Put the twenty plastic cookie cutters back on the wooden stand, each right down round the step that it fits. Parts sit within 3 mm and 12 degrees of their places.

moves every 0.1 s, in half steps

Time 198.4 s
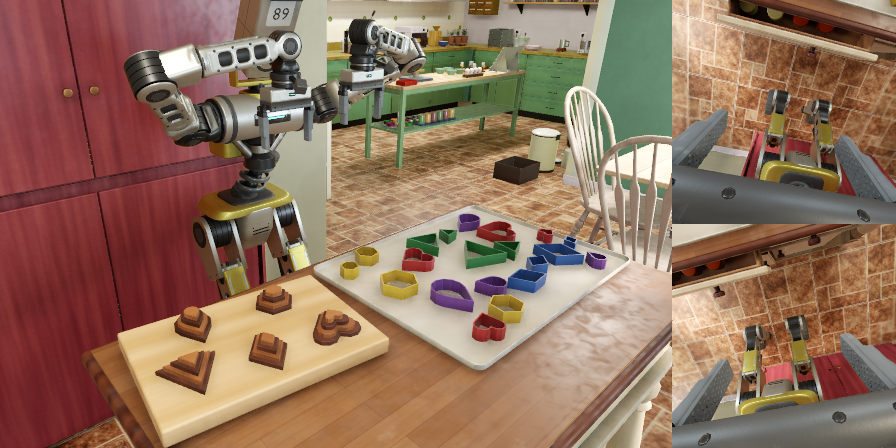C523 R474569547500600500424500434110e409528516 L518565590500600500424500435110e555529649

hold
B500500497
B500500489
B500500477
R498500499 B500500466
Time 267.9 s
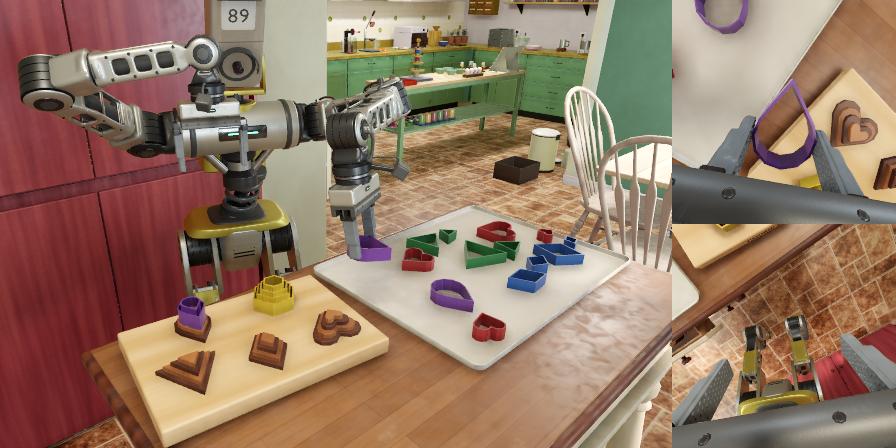C523 R441569500500600500407500463110e370528492 L514597462516598492455500411057e529542535

L500502496500498500500
hold
L499500502
hold
hold
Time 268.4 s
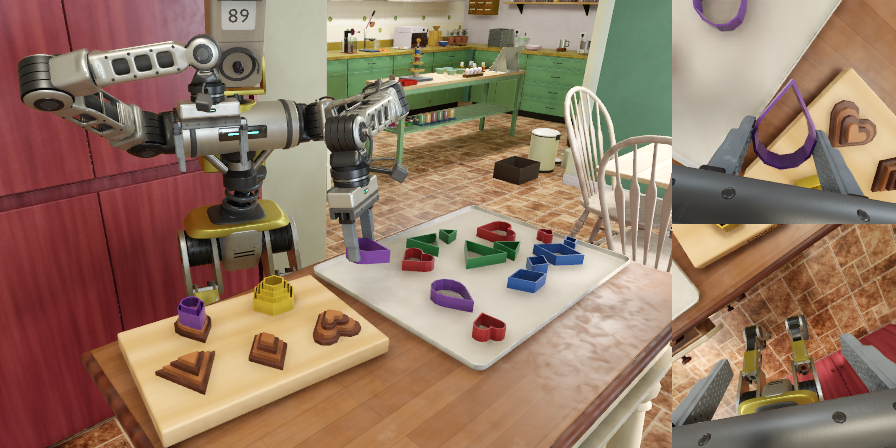C523 R441569500500600500407500463110e370528492 L514597462516598492456500410057e529543534

B500500499
B500500492
B500500480
L498500499 B500500465
L496500498 B500500451
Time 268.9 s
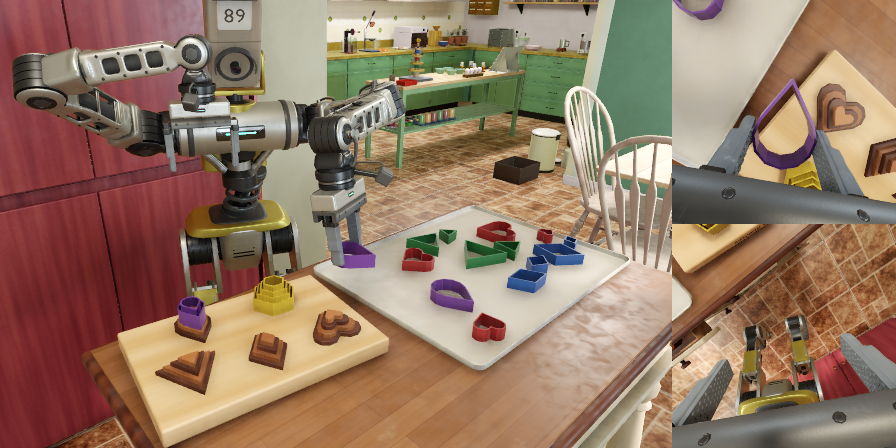C523 R435569500500600500405500470110e365528496 L505597456515598491449500414057e526543529

R497500501 L496500498 B500500440
B500500432
R498500499 B500500427
R498500499 L498500499 B500500425
B500500426
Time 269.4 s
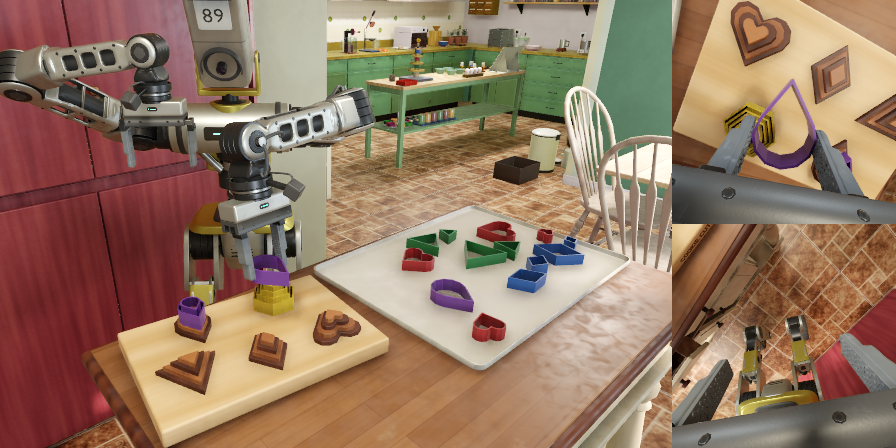C523 R412569503500600500400500495110e345528516 L468597443512598488429500430057e508543508

B500500431
B500500439
L502500501499502502500 B500500449
B500500461
R503500499 L503498499 B500500475
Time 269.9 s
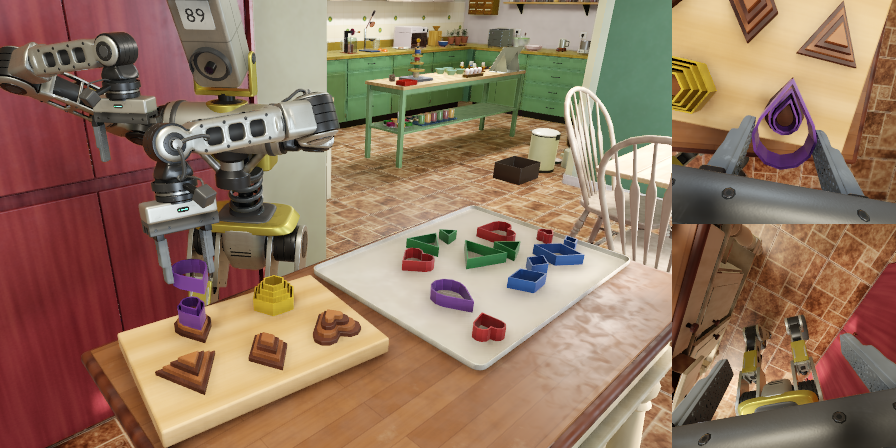C523 R397569509500600499401500515110e332528537 L440597439509598485416500446057e491543494

L503498499 B500500489
R503500499 L504500500500498500500
hold
hold
hold
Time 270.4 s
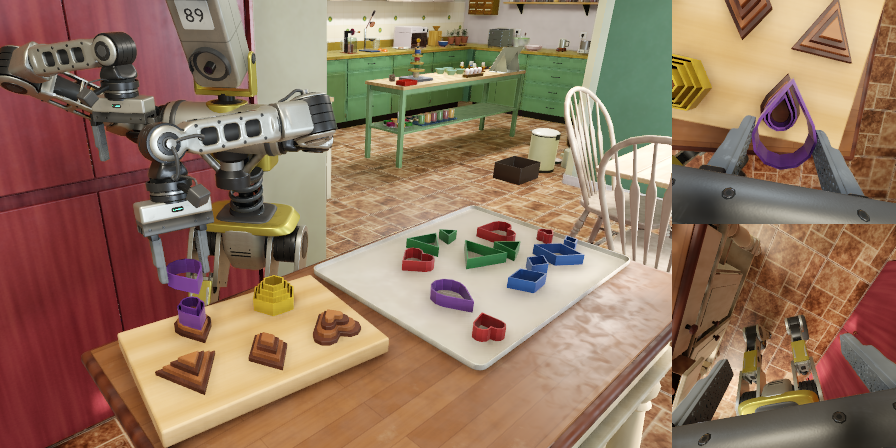C523 R396569510500600500401500516110e331528539 L439597439509598485416500446057e490543493

L503518499498506499500
L505534498496510498500
L506542496496510498500
L505542498496508498500
L503542499498506499500
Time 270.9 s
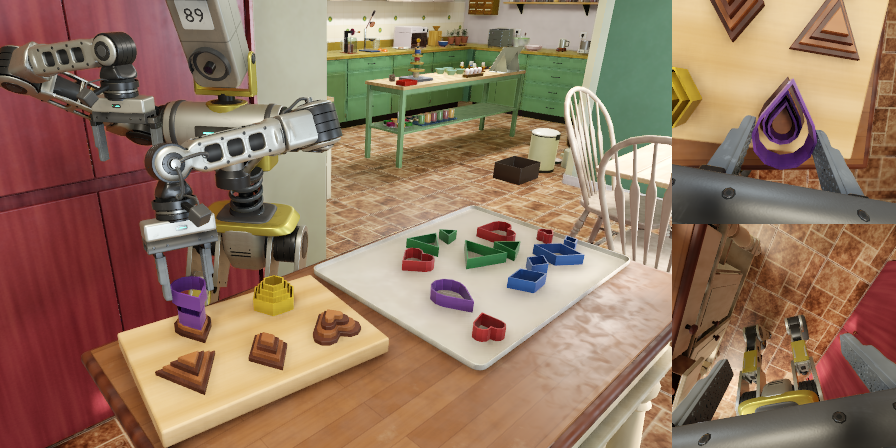C523 R396569510500600500401500516110e331528539 L441606439509598482412500452057e492546493

L500542500
L500542500
L500540500
L500532500
L500522500e495504497
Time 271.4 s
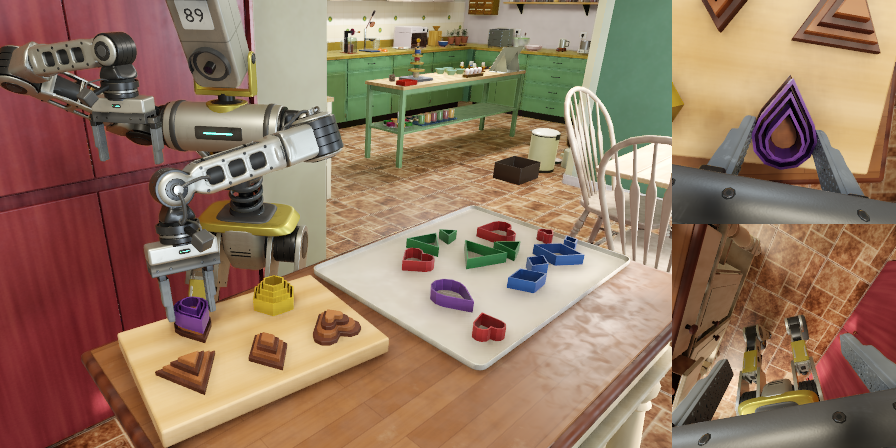C523 R396569510500600500401500516110e331528539 L441616438509598482412500453057e492551491

L500514500
L500506500500500500510
L500504500500500500507
hold
hold
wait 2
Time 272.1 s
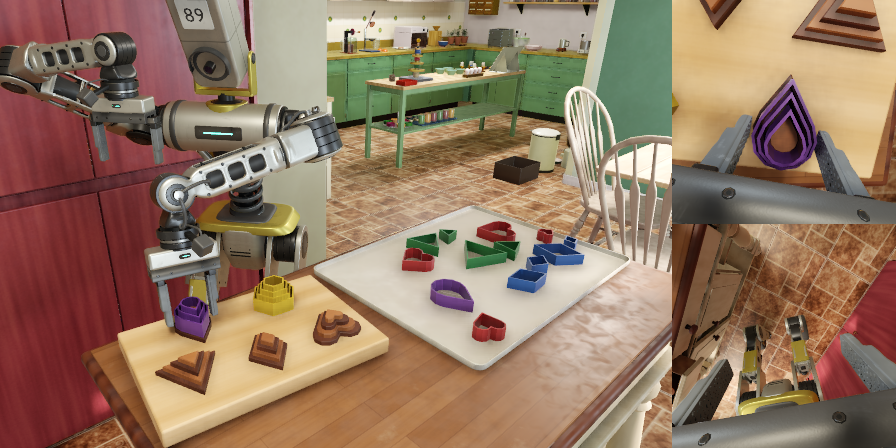C523 R396569510500600500401500516110e331528539 L440618438509598482412500453064e492551491

L500486500
L500470500
L505442503
L515426505
L550434515504498502500
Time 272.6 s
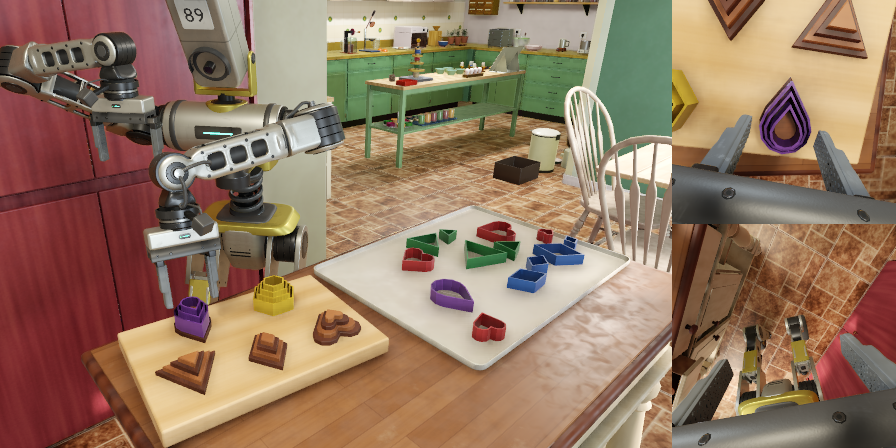C523 R396569510500600500401500516110e331528539 L442607439509598482412499453064e494547492

L585458526506496501518e583470522
L608484530505496503500e601482529
L610502533505496503500e604498533
L610512533505496503500e602508538
L610514533506496501500e594510544
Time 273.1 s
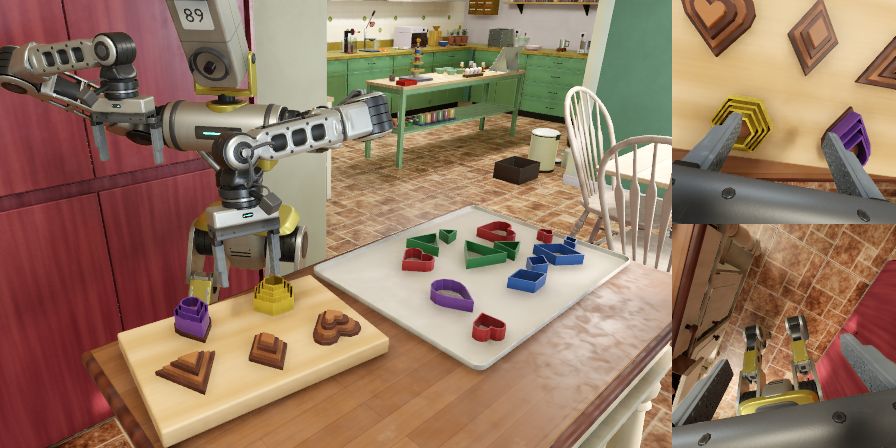C523 R396569510500600500401500516110e331528539 L468603447507599486414499450082e519543500

L610516533506496501500e588516547
L609516533505496503500e584520552
L609516533505496503500e578522555
L610514533505496503500e574524563
L610516533505496503500
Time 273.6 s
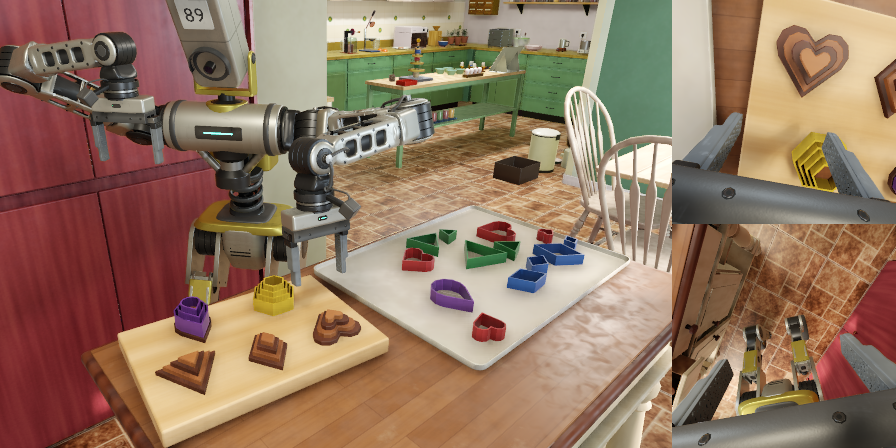C523 R396569510500600500401500516110e331528539 L497607456505599491415500447082e542549515

L609516533505496503500
L610516531506496501500
L610514531504496502500
L609514533504496502500
L609514533505496503500
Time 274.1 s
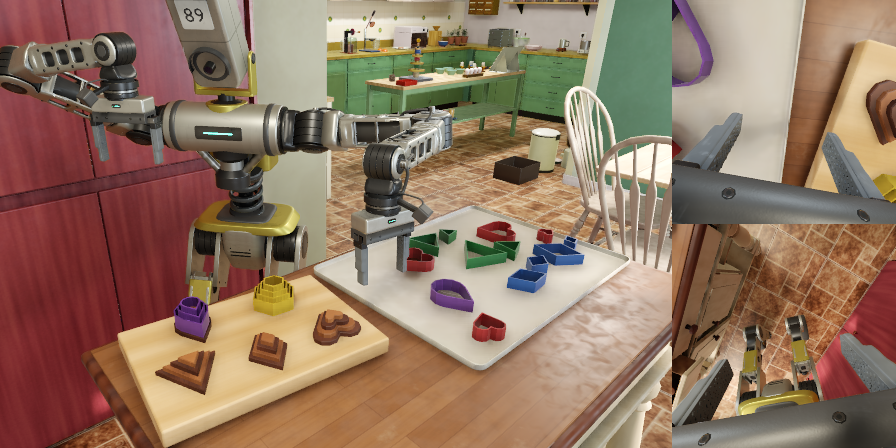C523 R396569510500600500401500516110e331528539 L527611464503600495417499444082e555558533

L609516533
L609518533505496503500
L601520531
L586522524504498502500
L558522517504498500500
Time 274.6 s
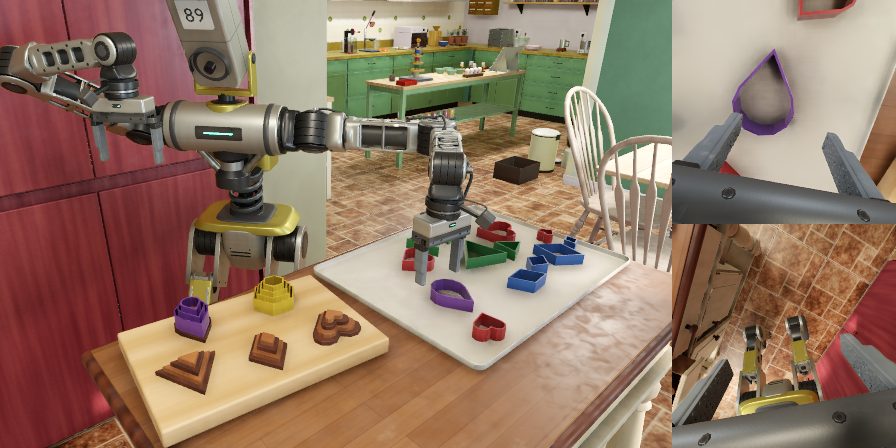C523 R396569510500600500401500516110e331528539 L553616473500600499419500442082e560564545

L533518509
L513510504
hold
L500500500
hold
L500502500
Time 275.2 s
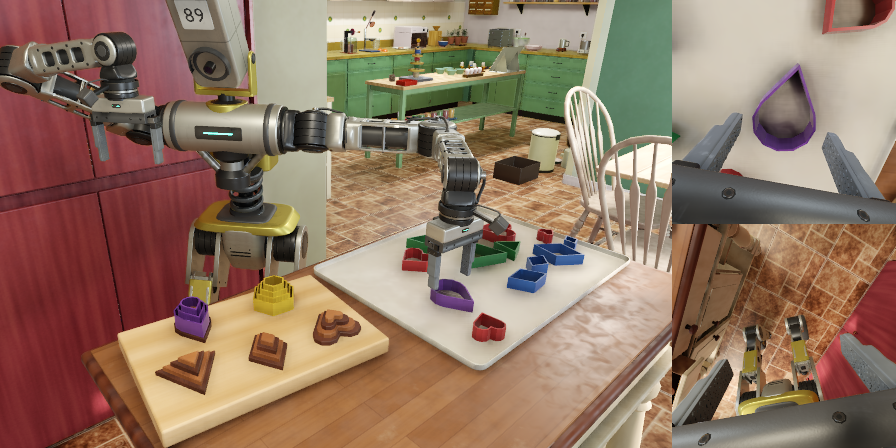C523 R396569510500600500401500516110e331528539 L558618474500600500419501441082e561565546

L500512500
L500524500497500501500
L500532500
L500534500
L500530500
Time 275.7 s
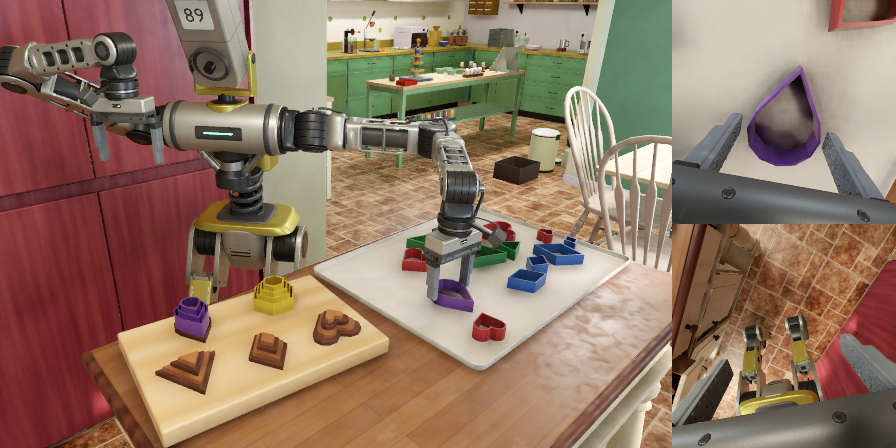C523 R396569510500600500401500516110e331528539 L558625474500600499419500441082e561566546

L500520500
L500510500
hold
hold
L500500500500500500484
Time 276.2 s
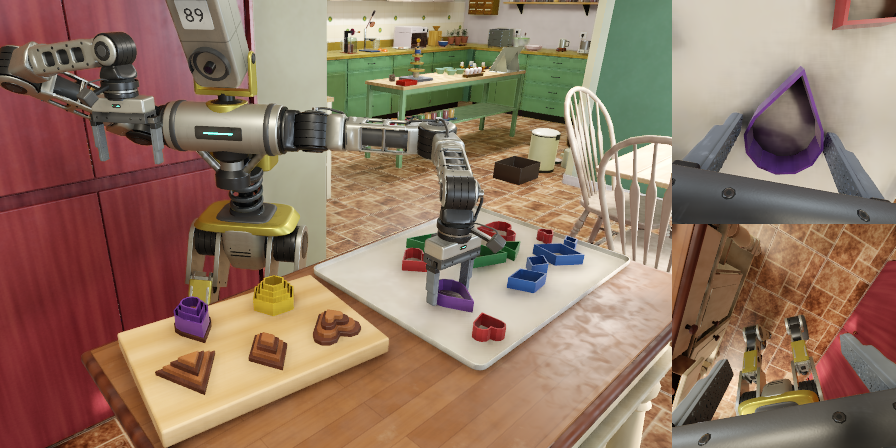C523 R396569510500600500401500516110e331528539 L558627474500600499419500441080e561566546

hold
hold
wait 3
L500490500
L500478500
L498458499
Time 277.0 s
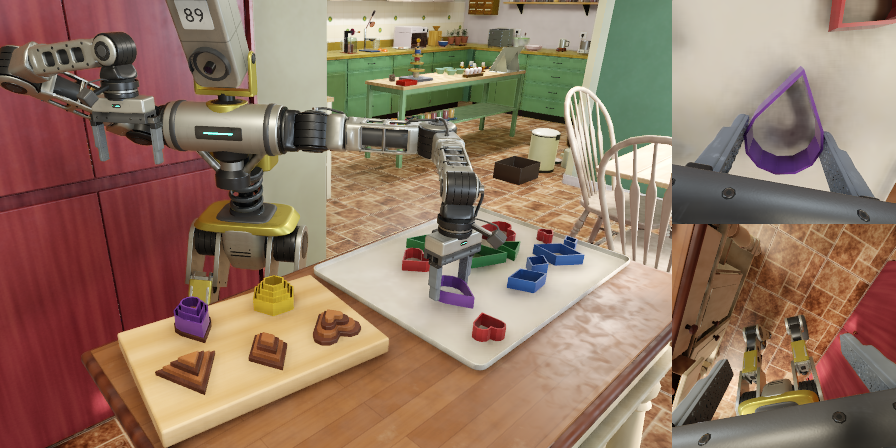C523 R396569510500600500401500516110e331528539 L558624474500600499419500441070e561566546

L492444498
L469432491
L440430482
L415440474e486470460
L401454470e481464453
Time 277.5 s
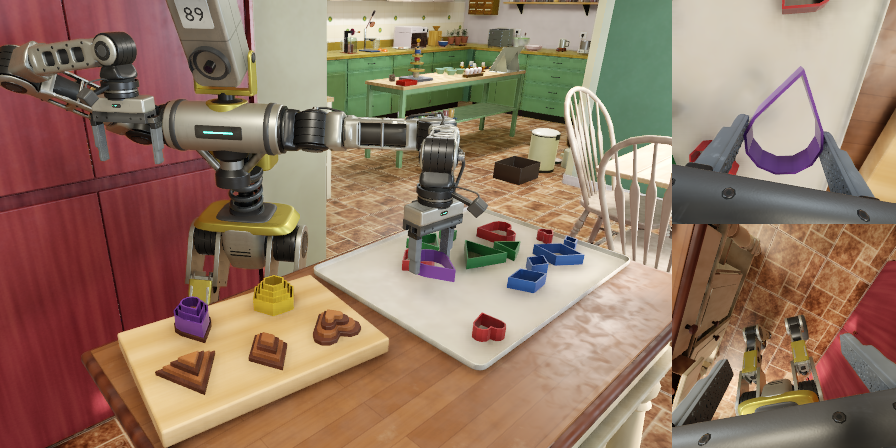C523 R396569510500600500401500516110e331528539 L544608470500600499419500441070e559562542

L395468469502502501500e476460448
L393476468e472466444
L391480467e465466439
L389484468499502502500e462466441
L390484467
